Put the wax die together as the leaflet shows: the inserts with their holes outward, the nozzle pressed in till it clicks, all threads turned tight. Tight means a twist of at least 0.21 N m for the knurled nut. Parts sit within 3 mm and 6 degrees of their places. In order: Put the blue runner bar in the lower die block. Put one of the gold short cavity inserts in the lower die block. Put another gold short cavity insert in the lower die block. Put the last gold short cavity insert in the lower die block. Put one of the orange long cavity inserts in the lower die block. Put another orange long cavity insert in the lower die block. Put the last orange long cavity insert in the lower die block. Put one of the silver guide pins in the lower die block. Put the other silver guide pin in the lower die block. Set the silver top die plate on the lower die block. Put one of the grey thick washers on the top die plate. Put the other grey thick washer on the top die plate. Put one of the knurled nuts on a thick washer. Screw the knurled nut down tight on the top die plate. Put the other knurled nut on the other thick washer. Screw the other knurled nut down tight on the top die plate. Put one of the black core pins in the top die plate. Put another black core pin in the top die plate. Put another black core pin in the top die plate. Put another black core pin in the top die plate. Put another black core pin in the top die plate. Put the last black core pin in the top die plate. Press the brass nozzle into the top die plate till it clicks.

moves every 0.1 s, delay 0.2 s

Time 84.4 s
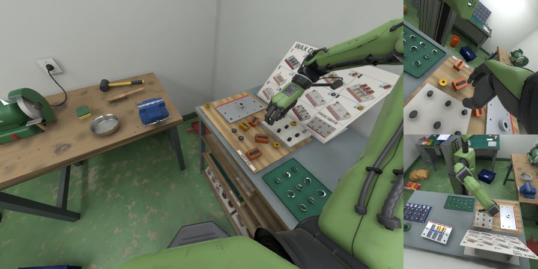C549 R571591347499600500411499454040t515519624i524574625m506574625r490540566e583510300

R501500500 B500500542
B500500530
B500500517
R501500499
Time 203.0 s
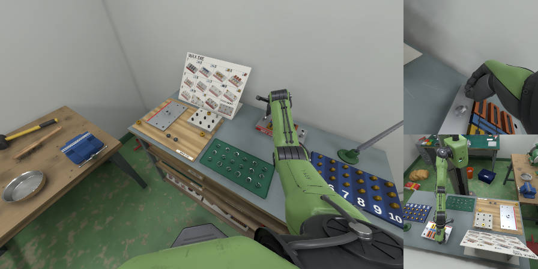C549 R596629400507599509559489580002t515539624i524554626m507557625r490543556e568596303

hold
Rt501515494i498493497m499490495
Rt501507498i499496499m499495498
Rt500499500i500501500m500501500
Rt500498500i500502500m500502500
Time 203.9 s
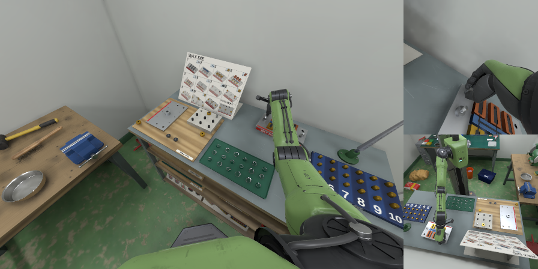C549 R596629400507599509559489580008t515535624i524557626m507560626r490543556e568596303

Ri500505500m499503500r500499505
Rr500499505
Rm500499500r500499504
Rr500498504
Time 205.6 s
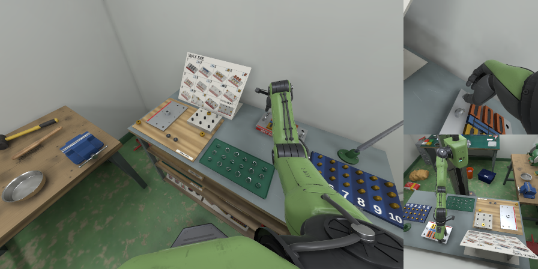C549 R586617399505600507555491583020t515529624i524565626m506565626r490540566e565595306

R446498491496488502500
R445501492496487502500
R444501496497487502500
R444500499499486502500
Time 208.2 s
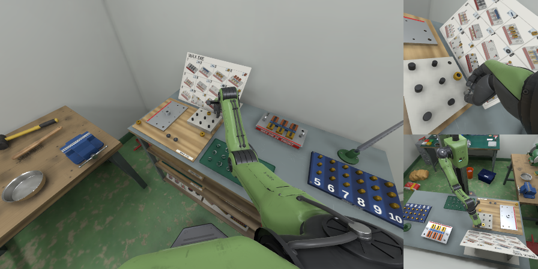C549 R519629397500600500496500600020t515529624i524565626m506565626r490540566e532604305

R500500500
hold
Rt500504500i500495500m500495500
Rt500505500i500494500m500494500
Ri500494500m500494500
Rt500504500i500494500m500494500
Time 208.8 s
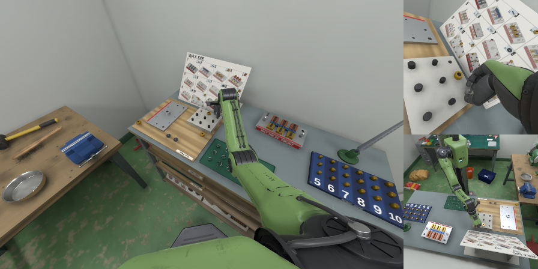C549 R519629397500600500496500600016t515531624i524562626m506563626r490540566e532604305

Rt500504500i500494500m500494500
Rt500504500i500494500m500494500
Rt500502499i499498499m500498499
Rt501509497i498496498m500496497r500500498
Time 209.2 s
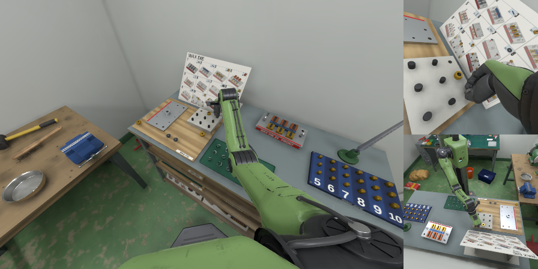C549 R519629397500600500496500600005t515535625i524556626m506556626r490540566e532604305

Rt502516494i498494497m499494496r500500497
Rt502518494i498492497m499493496
Rt502517494i498491497m499492496r500500497
Rt501510497i499494498m500494498r500500497
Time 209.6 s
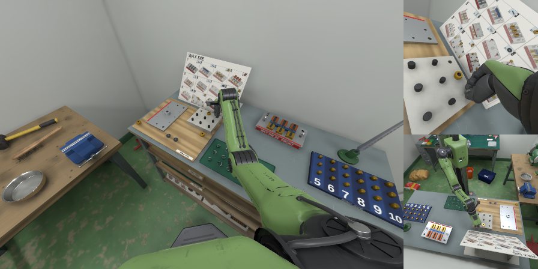C549 R519629397500600500496500600003t515537624i524555626m506555625r490540564e532604304

hold
Rm500494497r500500497
hold
R500498500r500501497
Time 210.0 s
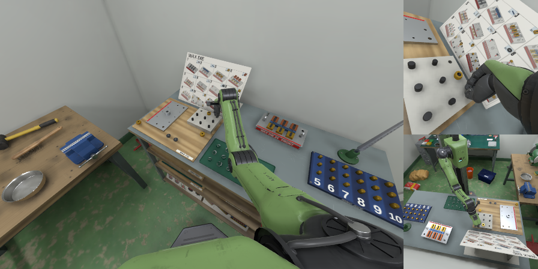C549 R519629397500600500496500600002t515537624i524554626m506555626r490540561e532604304

R500490500
R500479500
R503468500500501500500r500501498
R508462499500503500500
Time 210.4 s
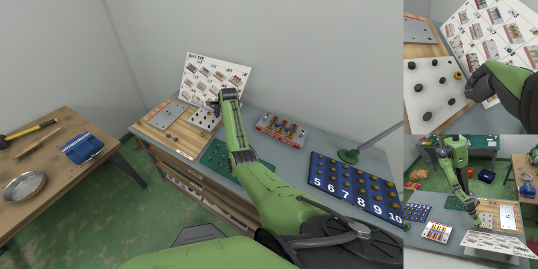C549 R519627397500600500496500600002t515537624i524554626m506555625r490541558e532603305

R524466497499508500500
R540473495499513500500t500511496r500502499
R551481493499517500500
R553486491499518501500
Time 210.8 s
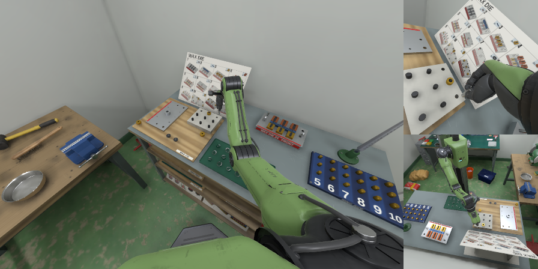C549 R526613396500600500503500600002t515537624i524554626m506555625r490542556e537599309

R554491489498519500500
R554495488498519500500
R554500488498519500500
R554504488498519499500
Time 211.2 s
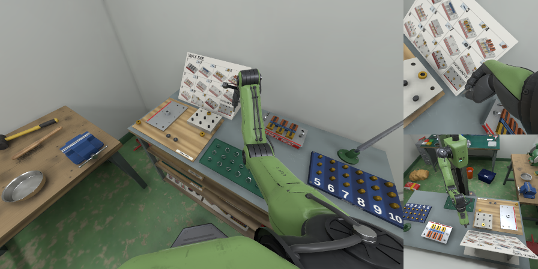C549 R547608392499600498529502596002t515537624i524554626m506555625r490544555e549598308

R553505488497519499500
R553505487498519499500
R553505487498519499500
R553504487499519498500
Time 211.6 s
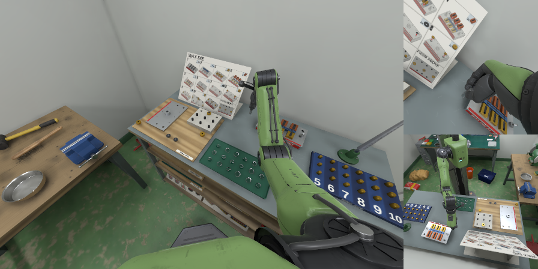C549 R568609387498600495553505584002t515537624i524554626m506555625r490544555e561598305

R552502487499519499500
R552502487500519499500
R552500488501518498500
R552499487502518498500
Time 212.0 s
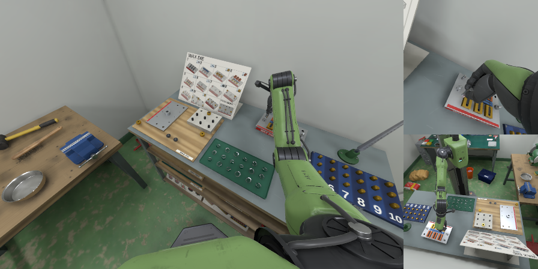C549 R589611382498600494574505567002t515537624i524554626m506555625r490544555e572595302

R551499487502519499500
R551500486503519499500
R551501486503518498500
R549501485503517498500
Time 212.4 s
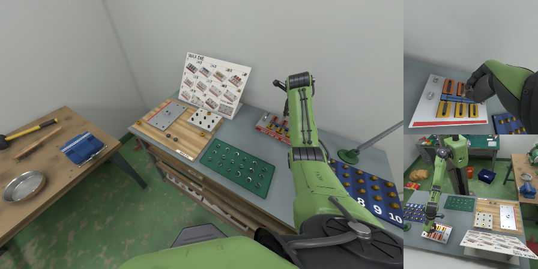C549 R610611377498600497589503545002t515537624i524554626m506555625r490544555e581590299

R542501486503515498500
R534501488503512498500m500493497
R525502490502509498500i498494498
R518501493502507499500
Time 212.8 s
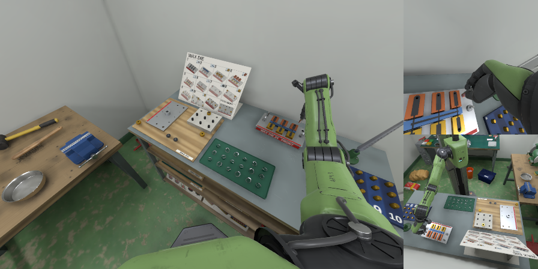C549 R629612372500600502597499524002t515537624i524554626m506555625r490544555e588587296

R509500496
hold
hold
hold
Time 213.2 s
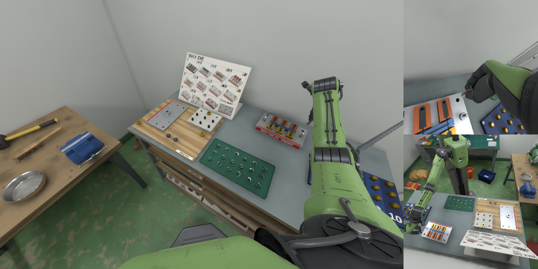C549 R635612370502600504599498516002t515537624i524554626m506555626r490544555e590585295

Rt499510497m500494497
R500501500
R499508500499497498500
R498516500499495497500
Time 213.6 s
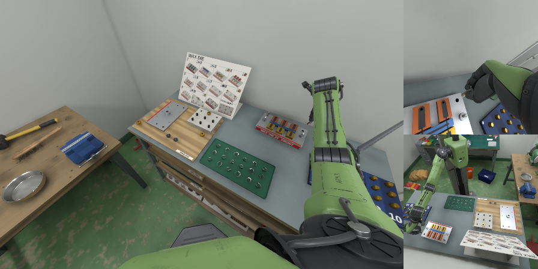C549 R635612370502600504599498516003t514537624i523554626m507555626r490544555e590586295

R498522499499494496500
R498522500499495496500
R499518500500496498500
R499512500
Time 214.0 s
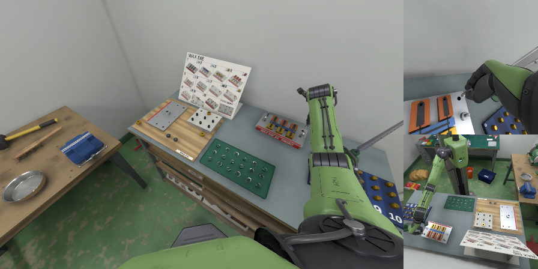C549 R635620369506600503597493523003t514537624i523554626m507555626r490544555e590590291

Rt501511496i499495498
hold
hold
R500500500
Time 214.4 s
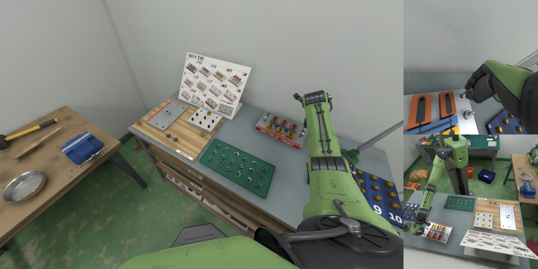C549 R635623369507600503597493525003t514537624i524554625m507555626r490544555e590592290

R500500500
R500500500499497499500
R499500500499493496500
R499500500498490494500
R499501500497489493500
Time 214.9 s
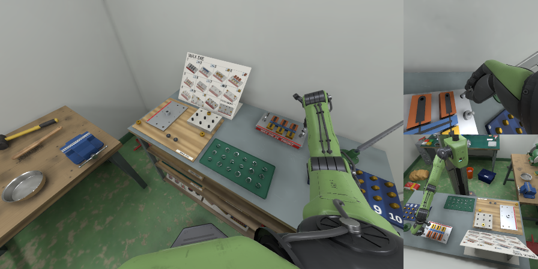C549 R635623369509600502595491529002t514537624i524554625m507555626r490544555e590592289

R499500500498491495500
R500500500499495497500
R500501501
R500503500
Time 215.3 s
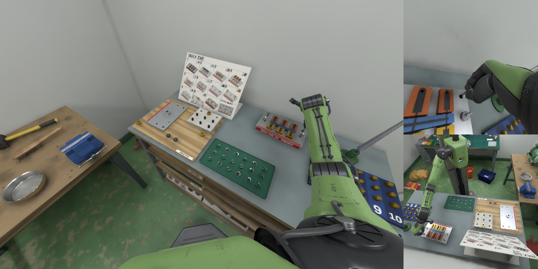C549 R635623369516599501590485541002t514537624i524554625m507555626r490544555e591594287

R499505500
R500505500
R500506500
R500508500t502512496m499492496
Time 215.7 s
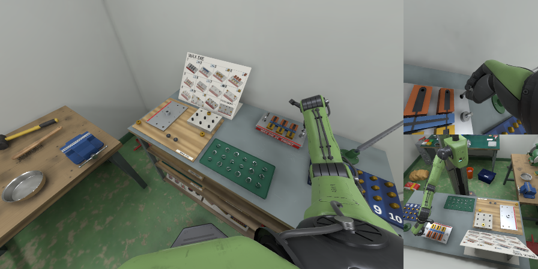C549 R635624370516599501590485541002t514537624i524554625m507555625r490544555e591594287

R500510500499499500500t502514496i498494498m499491496
R501501500500500500500t502515495i498493497
R501500500m499491496
hold
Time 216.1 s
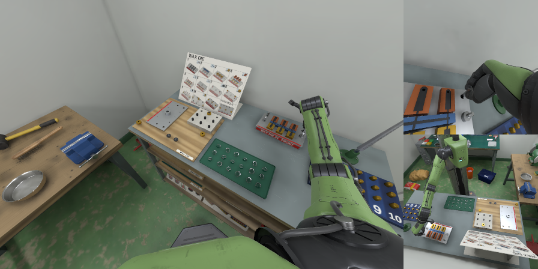C549 R635625370516599502590484542002t515538624i524554626m506555625r490544555e591595287

hold
R499501500499500500500
R500501500
Rt501510497i499495498m500494497
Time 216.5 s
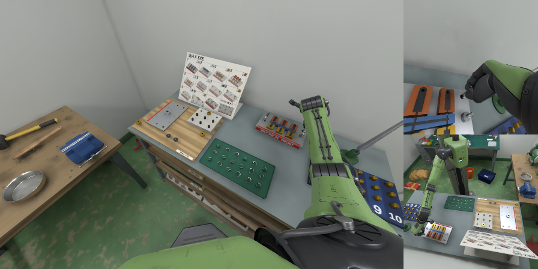C549 R635624370516599502590485541002t515538624i524554625m506555625r490544555e591594286

R500499500499500500500
R500498500t501511496i499494497m500493496
Rt501510497i499495498m500494497
hold
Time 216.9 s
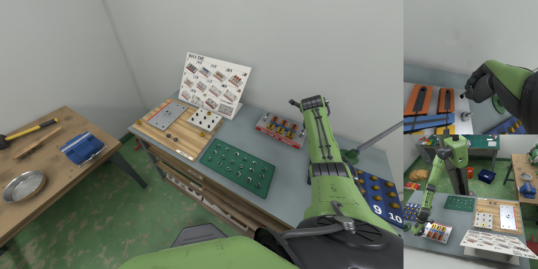C549 R635624370516599501590485542002t515537624i524554625m506555625r490544555e591594287

R499499499
R499500498t500510497
R499502498
R500503499
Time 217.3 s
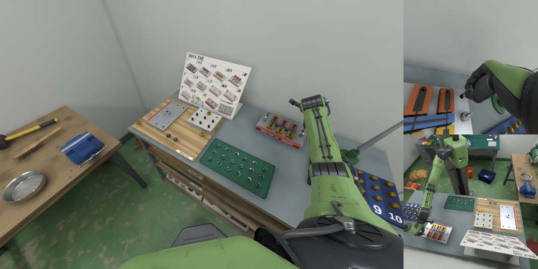C549 R635624369516599500590485542002t515537624i524554625m506555625r490544555e591594287

R500505500
R500507500t500511496
R500509500t500512496i498494498m500492497
R500511500499499500500t501514495i498493498m500492496
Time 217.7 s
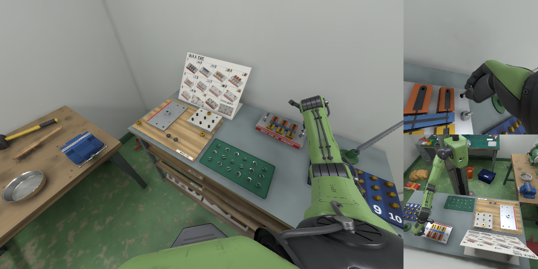C549 R635625370516599501590485542002t515538624i524554625m506555625r490544555e591595286

R501500501499500500500i497492497m500491495
R500499500
R500499501i497491496
hold
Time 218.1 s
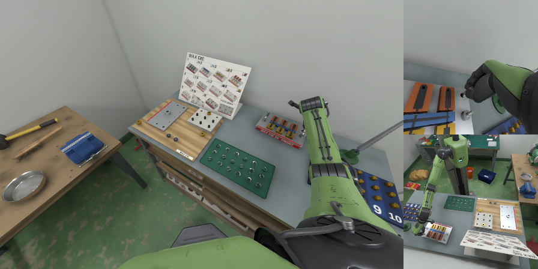C549 R635625369516599500590485542001t515539623i524555626m506555625r490544555e591594286

hold
hold
R500499500501500500500t500510497i498492498m499493497
R500498499503502500500t500508497i498493498
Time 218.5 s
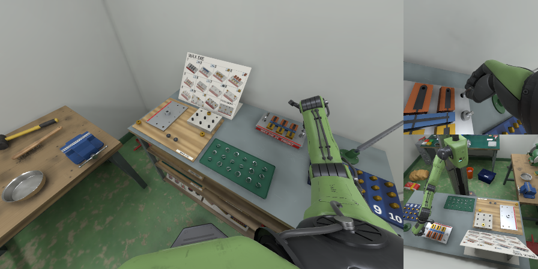C549 R635625369516599500590485542001t515539624i524555625m506555625r490544555e591594286

R499497497505504500500
hold
hold
R500500500
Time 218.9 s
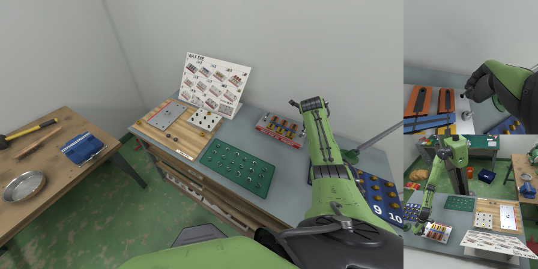C549 R635624369517599504591483538001t514538624i524554626m505554625r490544555e592595285

R500501500
R500503500
R499505500
R499505500
R500507499500499500500t500510497i498493497
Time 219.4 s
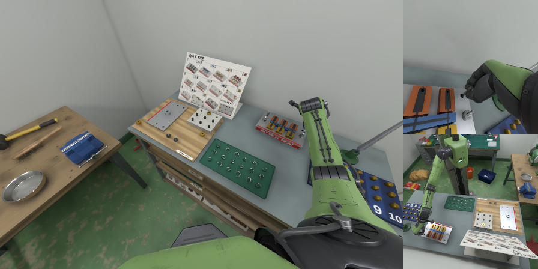C549 R635625369516599505591483538001t514538623i524554626m505554625r490544555e591595285

R500509500t502513496i498492497
R500501501500500500500t502515495m501493496
hold
Ri497491496m500492496
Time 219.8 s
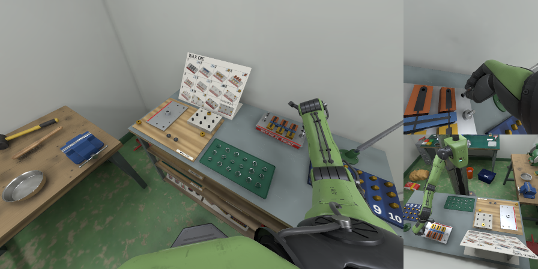C549 R635626369517598505591483538001t515539623i524555626m505555625r490544555e592596285

R500501500
hold
hold
hold
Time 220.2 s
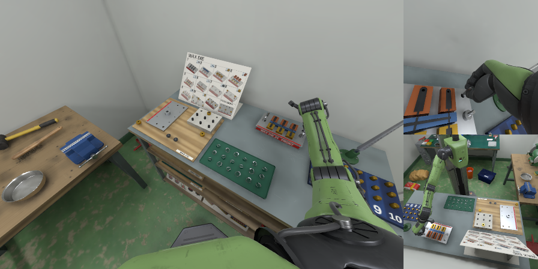C549 R635625369517598505591483538000t515539623i524555626m505555625r490544555e592596284

R501500499501504502500
R502498499504509504500
R501498499504509504500t502513495
Rt502508497i498493497m501494497
R499499500
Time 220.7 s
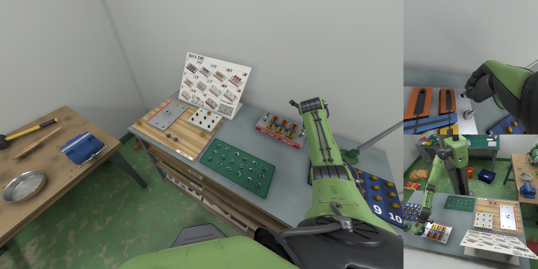C549 R635625369514599507594485531000t515539623i524555626m505555625r490544555e591595285

R499500501
R499501501
R500503501
R500504500500499500500
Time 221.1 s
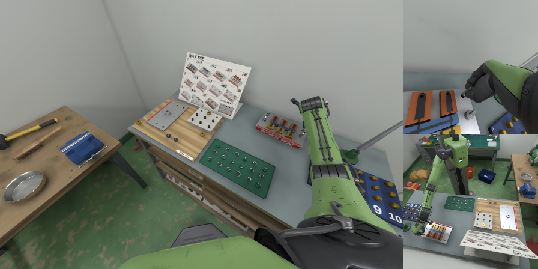C549 R635625369513599508595486529001t516539623i524556625m506554625r490544555e591595286

R500506500t500510497
R500508500t501512496i498491497
R500510500t501513495m499493497
R500512500t501514495i498490497
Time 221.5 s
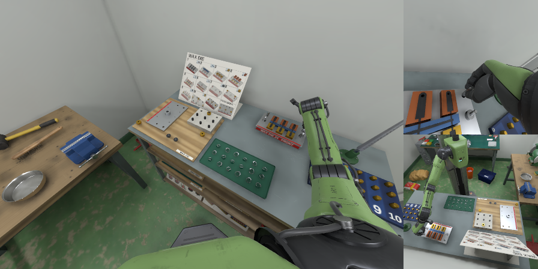C549 R635626370513599508594485530001t516538623i524556625m506554625r490544555e591595286

R501501501500500500500t501514495
R501500501499500500500m500494497
hold
hold
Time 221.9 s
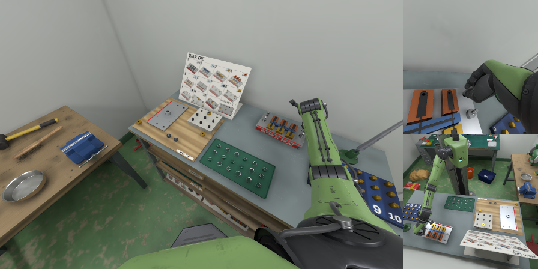C549 R635626369513599509594485530000t516540623i525555626m505553625r490544555e591595285

hold
hold
Rt501512496i497492497
R501499500499501501500t500509497i497493497m501496498
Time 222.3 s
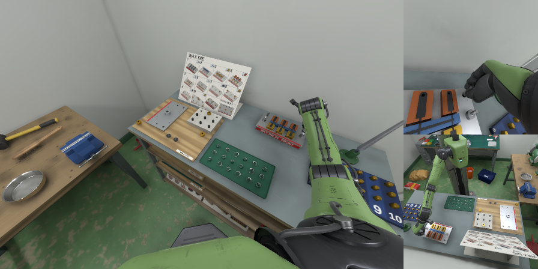C549 R635626369513599508594485530000t516540623i525555626m505553624r490544555e591595285

R501498501497502503500t500508497
R500498501497502503500
R499499500498502503500
hold
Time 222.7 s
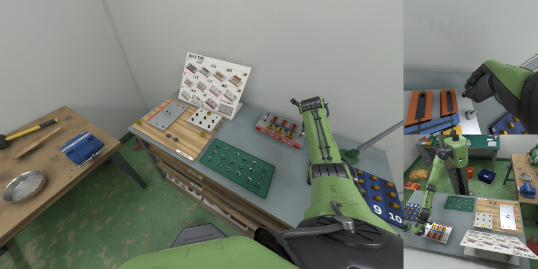C549 R635626369510599505595488528000t517539623i525556626m506553624r490544555e590594288

R499500498499501501500
R499501499t499510497i498491497
R499502499500500500500
R499504500
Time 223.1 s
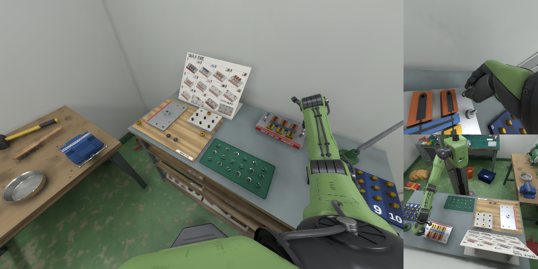C549 R634626369509600503596491527000t517539623i525556626m506552624r490544555e590593289

R500505500t499511496
R500506500
R499506500500499500500m499495498
R499506500t499512495i497490496
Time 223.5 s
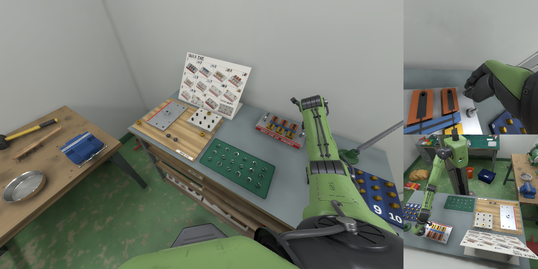C549 R634628369509600504596491527000t517539624i525556626m506553624r490544555e589594288

R500505500t499513495m500494497
R500505500i497490496m500494497
R500506500
hold
